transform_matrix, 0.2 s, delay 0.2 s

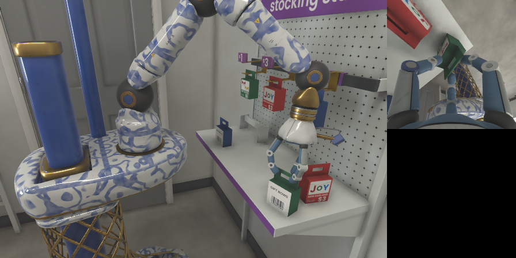R 374 -337 113, -16 -3 -99, -97 -15 16, 42, tips 0 -29 146, 25 15 147, -25 15 147. Base. Camera -79 -716 461, 39 84 -38, 90 -43 -2
matrix: 0.156 -0.975 -0.159 0.374 -0.988 -0.153 -0.031 -0.337 0.006 0.162 -0.987 0.113; gripper: 0.042; thumb: 0.000 -0.029 0.146; index: 0.025 0.015 0.147; middle: -0.025 0.015 0.147
base: 0.000 0.000 0.000

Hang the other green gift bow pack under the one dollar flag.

matrix: 0.156 -0.975 -0.158 0.374 -0.988 -0.153 -0.031 -0.337 0.006 0.161 -0.987 0.114; gripper: 0.034; thumb: 0.000 -0.021 0.148; index: 0.023 0.014 0.147; middle: -0.023 0.013 0.147
